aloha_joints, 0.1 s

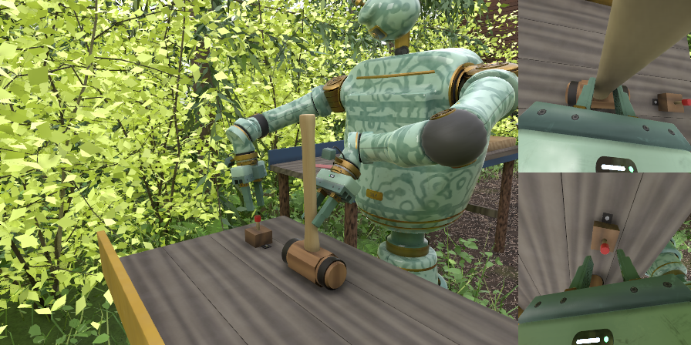R joints 67 48 -71 109 113 -106 154, 429 -195 919, -8 16 -98, -89 -45 0, 44. L joints 84 24 -107 131 65 -118 149, 415 60 947, 69 -4 -73, -5 -100 0, 33. Torso joints 344. Base. Camera 895 685 1234, -47 -86 -22, -87 49 -4
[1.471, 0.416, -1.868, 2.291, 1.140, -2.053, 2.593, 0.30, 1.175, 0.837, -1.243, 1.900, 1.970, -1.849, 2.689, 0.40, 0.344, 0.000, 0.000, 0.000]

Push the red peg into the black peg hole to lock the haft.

[1.496, 0.422, -1.805, 2.214, 1.260, -1.981, 2.538, 0.21, 1.118, 0.826, -1.248, 1.882, 1.895, -1.799, 2.654, 0.40, 0.344, 0.000, 0.000, 0.000]
